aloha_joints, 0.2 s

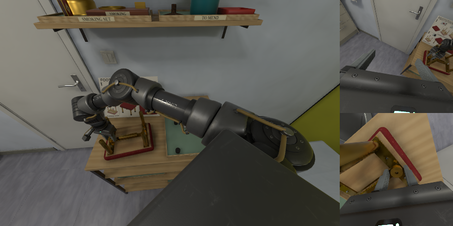R joints 93 -11 -131 52 -57 26 -146, 613 -21 898, 0 -1 -100, 80 60 -1, 40. L joints 1 108 26 139 -55 -7 -48, 473 394 1265, 79 -17 -59, -27 -96 -9, 110. Torso joints 794. Base. Head -41 46. Camera 111 -52 1490, 52 -45 -72, -66 -76 0
[0.024, 1.881, 0.457, 2.420, -0.964, -0.122, -0.830, 1.00, 1.622, -0.199, -2.289, 0.914, -0.991, 0.461, -2.552, 0.36, 0.794, 0.000, 0.000, 0.000, -0.715, 0.804]

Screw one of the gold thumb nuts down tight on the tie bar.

[0.025, 1.881, 0.457, 2.420, -0.964, -0.121, -0.830, 1.00, 1.620, -0.201, -2.290, 0.905, -0.993, 0.465, -2.548, 0.22, 0.794, 0.000, 0.000, 0.000, -0.713, 0.804]
